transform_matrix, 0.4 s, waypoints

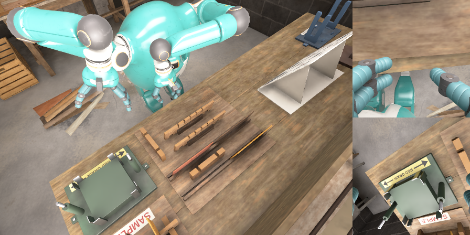R 349 -397 290, -11 -26 -96, 46 84 -28, 126, tips 0 -75 146, 12 74 147, -12 74 147. L 324 -159 119, -1 -1 -100, -14 -99 1, 45, tips 0 31 146, 12 -31 146, -12 -31 146. Base. Camera 803 -419 742, -49 30 -82, 60 80 -7
right matrix: -0.881 0.460 -0.110 0.349 0.472 0.843 -0.256 -0.397 -0.025 -0.278 -0.960 0.290; gripper: 0.126; thumb: 0.000 -0.075 0.146; index: 0.012 0.074 0.147; middle: -0.012 0.074 0.147
left matrix: 0.990 -0.139 -0.005 0.324 -0.139 -0.990 -0.010 -0.159 -0.004 0.010 -1.000 0.119; gripper: 0.045; thumb: 0.000 0.031 0.146; index: 0.012 -0.031 0.146; middle: -0.012 -0.031 0.146
base: 0.000 0.000 0.000

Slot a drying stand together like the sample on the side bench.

right matrix: -0.881 0.460 -0.111 0.349 0.473 0.844 -0.254 -0.399 -0.023 -0.276 -0.961 0.289
left matrix: 0.990 -0.139 -0.006 0.324 -0.139 -0.990 -0.008 -0.161 -0.005 0.008 -1.000 0.119; gripper: 0.046; thumb: 0.000 0.032 0.146; index: 0.012 -0.031 0.147; middle: -0.012 -0.031 0.147
base: 0.007 -0.038 0.024
